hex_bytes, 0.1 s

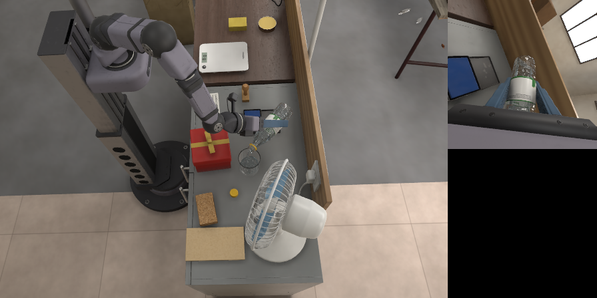R 135 1034 614, 81 52 28, 59 -65 -49, 58. Camera 1162, -5 89 44, 100 6 0

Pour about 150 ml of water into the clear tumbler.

8078087FE800800800930
